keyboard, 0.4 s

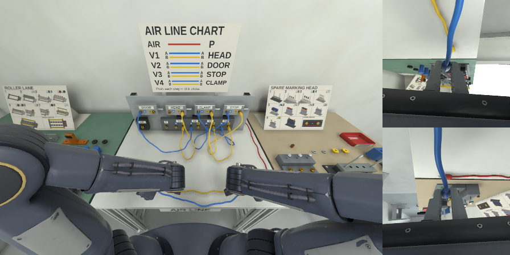R 293 527 230, 69 69 24, -30 -3 95, 14. L -208 522 232, -70 68 22, -29 1 -96, 14. Base. Camera 626, 0 67 74, 100 0 0

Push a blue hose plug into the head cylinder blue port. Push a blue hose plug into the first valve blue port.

R> a30 r59 w29 i1 q16 j1 x14 L> d19 r60 w36 i1 e16 l1 x14
